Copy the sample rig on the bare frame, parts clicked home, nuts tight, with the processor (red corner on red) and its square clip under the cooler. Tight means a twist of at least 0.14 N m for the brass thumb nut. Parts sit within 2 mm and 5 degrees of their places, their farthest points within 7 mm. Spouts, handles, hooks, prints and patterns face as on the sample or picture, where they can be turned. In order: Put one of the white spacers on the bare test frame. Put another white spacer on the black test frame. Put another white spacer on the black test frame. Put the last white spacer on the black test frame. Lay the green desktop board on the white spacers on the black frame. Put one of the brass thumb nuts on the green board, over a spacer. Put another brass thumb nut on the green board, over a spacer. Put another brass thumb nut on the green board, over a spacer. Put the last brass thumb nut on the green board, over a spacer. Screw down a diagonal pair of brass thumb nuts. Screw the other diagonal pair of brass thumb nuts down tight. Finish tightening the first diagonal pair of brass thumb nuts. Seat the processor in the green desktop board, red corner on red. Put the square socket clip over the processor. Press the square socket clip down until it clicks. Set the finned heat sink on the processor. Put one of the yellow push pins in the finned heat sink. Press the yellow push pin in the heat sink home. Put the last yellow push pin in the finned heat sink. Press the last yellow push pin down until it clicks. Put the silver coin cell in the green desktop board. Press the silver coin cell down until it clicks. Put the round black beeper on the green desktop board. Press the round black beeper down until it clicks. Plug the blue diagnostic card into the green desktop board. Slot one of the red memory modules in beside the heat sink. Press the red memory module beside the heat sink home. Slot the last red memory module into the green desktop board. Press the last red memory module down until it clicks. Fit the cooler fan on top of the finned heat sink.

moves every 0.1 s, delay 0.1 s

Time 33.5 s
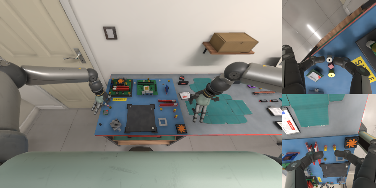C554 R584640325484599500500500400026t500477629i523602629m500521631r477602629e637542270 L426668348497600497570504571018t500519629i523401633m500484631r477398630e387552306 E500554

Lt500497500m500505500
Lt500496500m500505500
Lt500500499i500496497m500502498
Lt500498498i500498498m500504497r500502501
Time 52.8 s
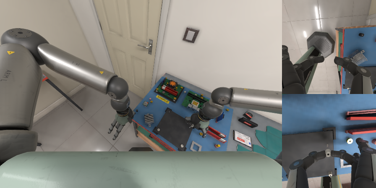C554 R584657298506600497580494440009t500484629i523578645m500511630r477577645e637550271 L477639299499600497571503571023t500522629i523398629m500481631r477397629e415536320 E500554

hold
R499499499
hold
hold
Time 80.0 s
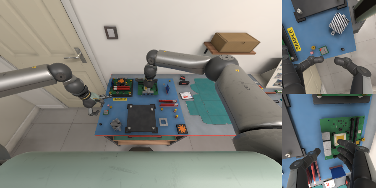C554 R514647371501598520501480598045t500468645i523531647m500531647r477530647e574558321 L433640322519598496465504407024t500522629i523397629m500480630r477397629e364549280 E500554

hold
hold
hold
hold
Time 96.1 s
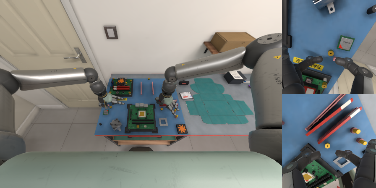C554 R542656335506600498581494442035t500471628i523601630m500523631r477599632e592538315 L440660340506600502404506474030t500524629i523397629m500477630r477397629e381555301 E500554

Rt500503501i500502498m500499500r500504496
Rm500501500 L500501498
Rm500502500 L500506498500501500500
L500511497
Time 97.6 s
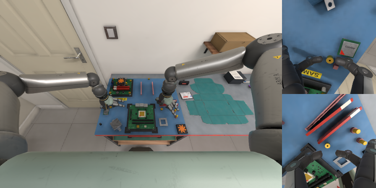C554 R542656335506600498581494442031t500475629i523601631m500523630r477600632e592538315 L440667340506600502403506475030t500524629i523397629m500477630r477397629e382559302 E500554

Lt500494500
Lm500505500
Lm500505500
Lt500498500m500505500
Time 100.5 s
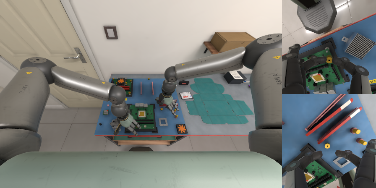C554 R542656335506600498581494442031t500475629i523601631m500523630r477600632e592538315 L478655299505600498413505549012t500517629i523419644m500487630r477422645e409558318 E500554

L500505498500500499500
hold
hold
hold
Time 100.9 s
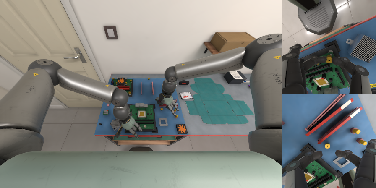C554 R542656335506600498581494442031t500475629i523601631m500523630r477600632e592538315 L480658297506600498414506551012t500517629i523420645m500487630r477422645e411560318 E500554

hold
L498502500501500501500
L497505500501500502500
L498507499
L499507499
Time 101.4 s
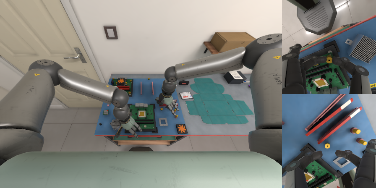C554 R542656335506600498581494442031t500475629i523601631m500523630r477600632e592538315 L479659298504600498414505551012t500517629i523420645m500487630r477422645e411560318 E500554

hold
hold
L500502500
Le502499500
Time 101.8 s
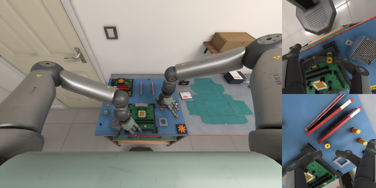C554 R542656335506600498581494442031t500475629i523601631m500523630r477600632e592538315 L479661298504600499414504551012t500517629i523420645m500487630r477422645e411561318 E500554

hold
hold
hold
hold
R500504499 Lt500497499m500504499
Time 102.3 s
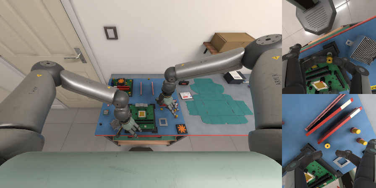C554 R542656335506600498581494442031t500475629i523601631m500523630r477600632e592539316 L479661298504600499414504551012t500517629i523420645m500487629r477422645e412561319 E500554

R499509498e501513501 L500501500t500501500m500501500
R499516498500500501500e502521501 L500498500m500499500
R499520499e500524501 L500494500t500501500
R499520498e497517502 L500490499t500501500m500499500
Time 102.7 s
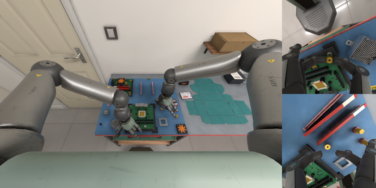C554 R542661335505600498581494442031t500475629i523601631m500523630r477600632e592544316 L479661298504600498414504551014t500518629i523420645m500487629r477422645e411561319 E500554

R499517498e496513502 L499488498t500503500i500495497m500496500r500494497
R499511499e498512501 Lt500506500i500487492m500493501r500486492
R500508498e500512500 L500497499t500505500i500486492m500493501r500484491
R500504499e500509500 Li500487491r500485490
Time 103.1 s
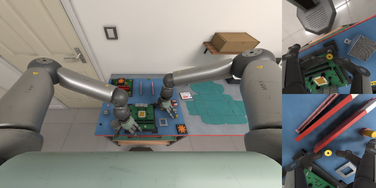C554 R541668335505600498581495442031t500475629i523601631m500523630r477600632e592550316 L478657298504600499414504551019t500520629i523416642m500484630r477417643e411558319 E500554

Re500504500 Li500488491r500488491
Lr500491493
Li500494495r500494495
Li500497497
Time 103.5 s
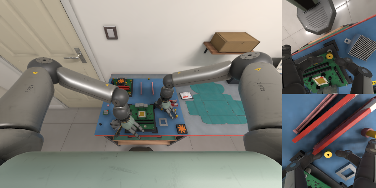C554 R541669335505600498581495442031t500475629i523601631m500523630r477600632e592552316 L479657298504600498414504551027t500523629i523401632m500479630r477401632e411558319 E500554

Lr500499499
hold
R499500500
hold
R499499499
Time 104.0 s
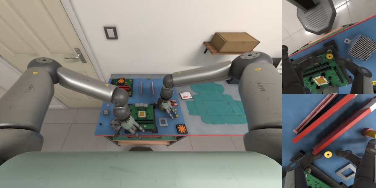C554 R541669335505600498581495442031t500475629i523601631m500523630r477600632e592552316 L479657298504600498414504551027t500524629i523398629m500479630r477398629e411558319 E500554

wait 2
Rt500503499i500502498m500497500r500503497
Rt500504499m500495500
Rt500504500
Rt500504500i500502498m500495500
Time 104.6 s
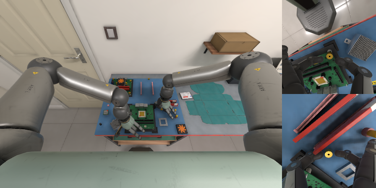C554 R541669335505600498581495442026t500477629i523601631m500520630r477599632e592552316 L479657298504600498414504551027t500524629i523398629m500479630r477398629e411558319 E500554

Rm500495500
Rt500503500m500495500
Rt500503500m500495500
Rt500504500m500495500
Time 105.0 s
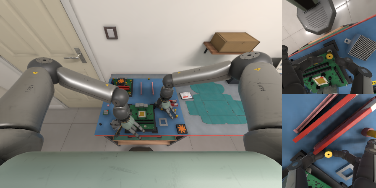C554 R541669335505600498581495442018t500480629i523600631m500515631r477599632e592552316 L479657298504600498414504551027t500524629i523398629m500479630r477398629e411558319 E500554

Rt500500499m500499499
Rt500501498i500501499m500496497r500502498
Rt500503497i500497502m500493496r500499501
Rt500504497i500494505r500495504
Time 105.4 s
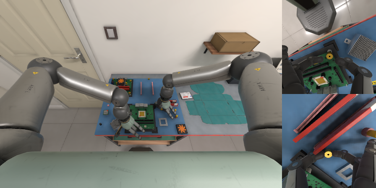C554 R541669335505600498581495442016t500480629i523600632m500514630r477599633e592552316 L479657298504600498414504551027t500524629i523398629m500479630r477398629e411558319 E500554

R500496499t500505498i500493505m500492497r500494505 L500496499
R500491499t500505498i500495503r500494505 L500490499
R500485499i500496503r500495504 L500480499e501478502
R500481499t500505498i500494504 L500468499
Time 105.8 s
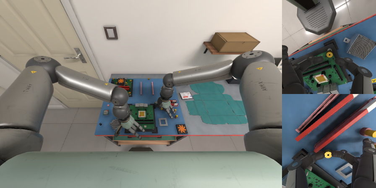C554 R541667335505600498581495442014t500481628i523591638m500513630r477592638e592551316 L479654298504600499414504551027t500524629i523398629m500479630r477398629e411557319 E500554

R499479497i500493504r500497502 L495461501501502500500e494459498
R497479493i500497502 L486462504501504500500
R492483485500498500500i500498501 L472472510501511499500
R486489474500495500500i500498501 L454486518503521499500
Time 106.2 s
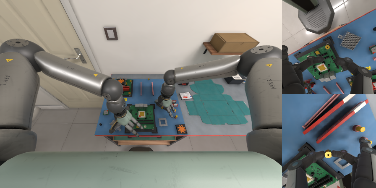C554 R540659333505600498581495442014t500481628i523586642m500513630r477587641e593546315 L474640300504600500417504555027t500524629i523398629m500479630r477398629e408542318 E500554

R479494463500492500500i500498501 L441496522504528498500
R474497452500489499500 L437500524504531497500
R473499448499489499500i500498501 L438500524504530496500
R475500451499489500500e471504510 L439500524504530496500e449506439
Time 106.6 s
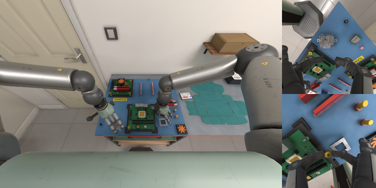C554 R531657316506600499588495453014t500481628i523584643m500513630r477587642e590546317 L451638310509600503446503584027t500524629i523398629m500479630r477398629e381541300 E500554

R479500458500491500500 L442500523503530496500e463508446
R484502467500494500500 L447499522503528497500
R489504476499496500500 L454499520502524497500
R495507487 L463500516501519497500
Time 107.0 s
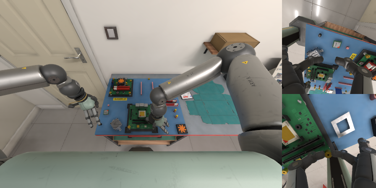C554 R523657300506600499593494464014t500481628i523582644m500513630r477587642e578547321 L427637320516599502484501599027t500524629i523398629m500479630r477398629e363543277 E500554

R500507495 L473500511501514498500
R501504499 L485501505
L493502502
hold
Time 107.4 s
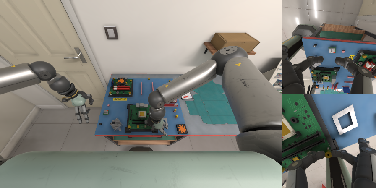C554 R522659298506600499593494465014t500481628i523582644m500513630r477587642e576550321 L416637325519598500500500600027t500524629i523398629m500479630r477398629e359545270 E500554

hold
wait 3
R502500500 L503498499
hold
hold
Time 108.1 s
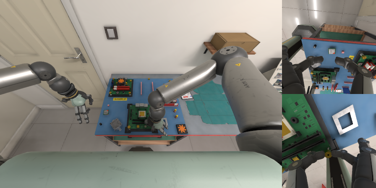C554 R522659298506600499593494465014t500481628i523582644m500513630r477587642e576550322 L416638325518598500500500600027t500524629i523398629m500479630r477398629e359545270 E500554

R501499499
hold
R501499499501500501500
R501500499501500502500
R502501500500500503500
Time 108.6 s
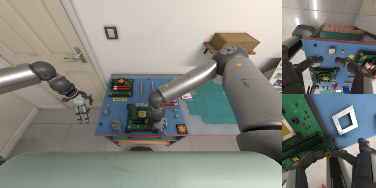C554 R522659299506600499593495465014t500481628i523582644m500513630r477587642e576550321 L416638325518598500500500600027t500524629i523398629m500479630r477398629e359545270 E500554

R502504500500500503500
R501506500
R500507499500500501500
R500507499
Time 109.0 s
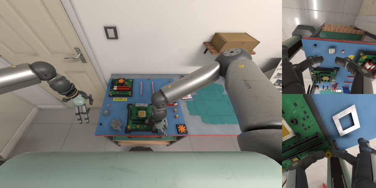C554 R522661299502600499594498465014t500481628i523582644m500513630r477587642e579551321 L416638325518598500500500600027t500524629i523398629m500479630r477398629e359545270 E500554

R501504500
hold
hold
hold
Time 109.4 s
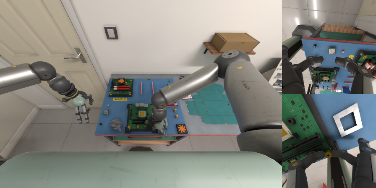C554 R522663299502600499594498465014t500481628i523582644m500513630r477587642e579553321 L416638325518598500500500600027t500524629i523398629m500479630r477398629e359545270 E500554

hold
Rt500503499i500499500m500495498r500501499
Rt500501500i500499500m500499500r500501500
Rt500499500i500501500m500501500
Ri500501500r500501499
Rt500498500m500501500
Rt500498500m500501500
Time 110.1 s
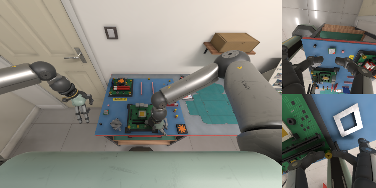C554 R522663299502600499594498465016t500480628i523583643m500514630r477586642e580553321 L416638325518598500500500600027t500524629i523398629m500479630r477398629e359545270 E500554

Rt500495500m500505500
Rt500495500i500510494m500507500r500507495
Rt500497500i500511493r500512492
Rt500500501i500510493r500512491
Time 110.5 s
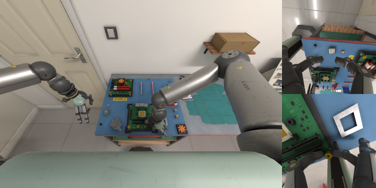C554 R522663299502600499594498465025t500476628i523587641m500519630r477589640e580553321 L416638325518598500500500600027t500524629i523398629m500479630r477398629e359545270 E500554

Ri500508494r500510492
Ri500509493r500506495
R501498499i500509493
R501495499m500500501r500502498
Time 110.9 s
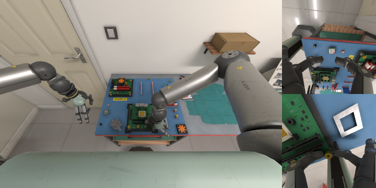C554 R522663299502600499594498465027t500477629i523598633m500522630r477601631e580553320 L416638325518598500500500600027t500524629i523398629m500479630r477398629e359545270 E500554

R501492499r500501499
R501489499
R501481499i500501499
R501469499
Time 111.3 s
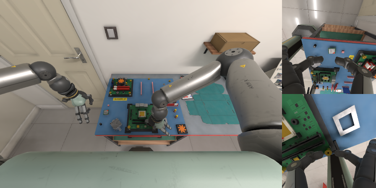C554 R522659299502600499594498465027t500477629i523602630m500522631r477602629e580551320 L416638325518598500500500600027t500524629i523398629m500479630r477398629e359545270 E500554

R501459499
R501455499e505464495
R501464499e504469495
R501482499e502485497
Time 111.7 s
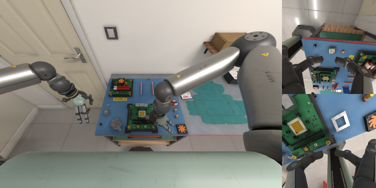C554 R522642299501600500594499465027t500477629i523601630m500522631r477602629e582538319 L416638325518598500500500600027t500524629i523398629m500479630r477398629e359545270 E500554

R501495499
hold
hold
B500500503
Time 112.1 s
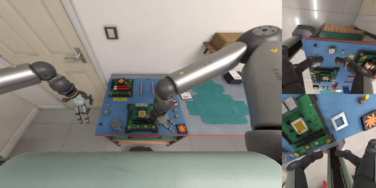C554 R522640299502600499594498465027t500477629i523601630m500522631r477602629e583535318 L416638325518598500500500600027t500524629i523398629m500479630r477398629e359545270 E500554

B500500511
B500500523
B500500537
B500500548
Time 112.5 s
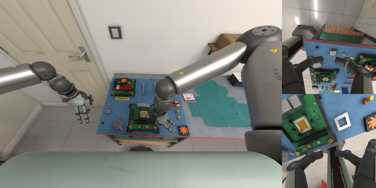C554 R522640299501600499594498465027t500477629i523601630m500522631r477602629e584535317 L416638325518598500500500600027t500524629i523398629m500479630r477398629e360545272 E500554

B500500558
B500500567
B500500573
B500500576
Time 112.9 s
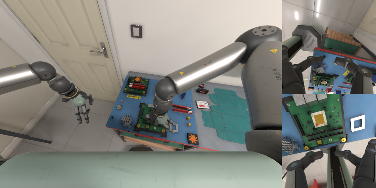C554 R522640299502600499594498465027t500477629i523601630m500522631r477602629e585535316 L416638325518598500500500600027t500524629i523398629m500479630r477398629e361545274 E500554

B500500576
B500500574
B500500570
B500500564
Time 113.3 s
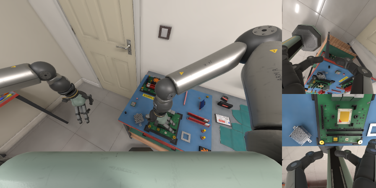C554 R522640299502600499594498465027t500477629i523601630m500522631r477602629e585535316 L416638325519598500500500600027t500524629i523398629m500479630r477398629e361545274 E500554

B500500554
B500500544
B500500532
B500500520
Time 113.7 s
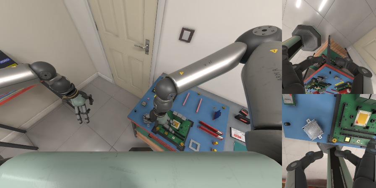C554 R522640299502600499594498465027t500477629i523601630m500522631r477602629e584535317 L416638325519598500500500600027t500524629i523398629m500479630r477398629e360545272 E500554

hold
hold
hold
hold
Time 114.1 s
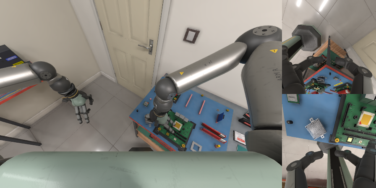C554 R522640299502600499594498465027t500477629i523601630m500522631r477602629e583535318 L416638325518598500500500600027t500524629i523398629m500479630r477398629e359545270 E500554

hold
R506500502t500498500m500502500
R513500506
R524501513
